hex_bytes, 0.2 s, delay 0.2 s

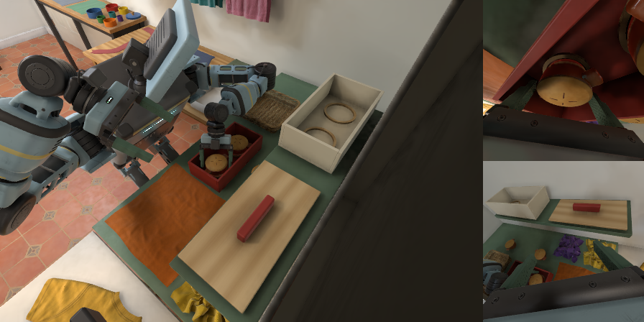R -174 366 368, 81 57 -13, -16 1 -99, 110. L -92 766 606, -3 87 -50, 100 1 -4, 101. Base. Camera 817, 1 78 63, 100 -1 0

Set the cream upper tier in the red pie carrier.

80080080080080080000074D82068B8007F881115F800800800
